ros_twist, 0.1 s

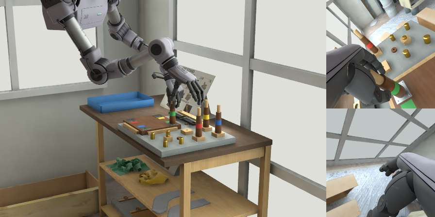R 586 -210 1235, 0 0 -100, 100 0 0, 96, tips 15 -12 123, 26 105 124, 5 106 125, -16 106 122, -40 102 103. L 277 497 1007, -2 0 -100, -75 66 2, 34, tips 15 -22 124, 23 -72 126, 5 -71 126, -11 -40 66, -27 -37 59. Base. Camera 1164 -1990 1716, -34 90 -27, 94 35 0

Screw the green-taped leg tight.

right_twist: {linear: {x: 0.000, y: 0.000, z: 0.000}, angular: {x: 0.00, y: 0.00, z: 0.00}}
right_gripper: {position: 0.096}
right_thumb: {thumb_x: 0.000, thumb_y: 0.000, thumb_z: 0.000}
right_index: {index_x: 0.000, index_y: 0.000, index_z: 0.000}
right_middle: {middle_x: 0.000, middle_y: 0.000, middle_z: 0.000}
right_ring: {ring_x: 0.000, ring_y: 0.000, ring_z: 0.000}
right_little: {little_x: 0.000, little_y: 0.000, little_z: 0.000}
left_twist: {linear: {x: 0.000, y: 0.000, z: 0.000}, angular: {x: 0.03, y: -0.02, z: 1.35}}
left_gripper: {position: 0.034}
left_thumb: {thumb_x: 0.000, thumb_y: 0.000, thumb_z: 0.000}
left_index: {index_x: 0.000, index_y: 0.000, index_z: 0.000}
left_middle: {middle_x: 0.000, middle_y: 0.000, middle_z: 0.000}
left_ring: {ring_x: 0.000, ring_y: 0.000, ring_z: 0.000}
left_little: {little_x: 0.000, little_y: 0.000, little_z: 0.000}
cmd_vel: {linear: {x: 0.000, y: 0.000}, angular: {z: 0.00}}
